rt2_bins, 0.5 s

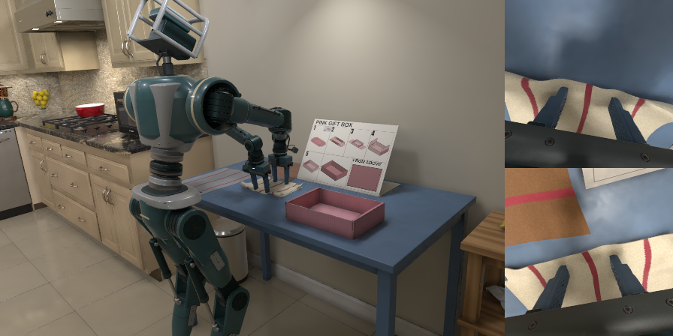R 539 -24 815, -4 0 -100, 0 -100 0, 60. L 410 -26 815, 15 0 -99, 1 100 1, 60. Base. Camera -717 -1188 1374, 65 70 -28, 72 -69 -7

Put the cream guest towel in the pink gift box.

0 128 128 128 129 127 128 129 128 128 127 129 127 128 124 128 128 128
